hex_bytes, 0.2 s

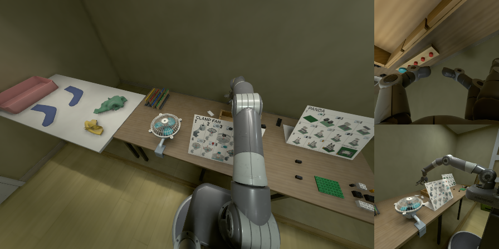R 427 735 788, 34 90 29, -50 -9 86, 23, tips 0 -25 158, 30 125 156, 0 22 160, -30 124 158. Base. Camera 850, 0 79 61, 100 0 0

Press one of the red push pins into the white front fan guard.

7357889A582B7C76B4D84800800800800800800800800800800800800800800800
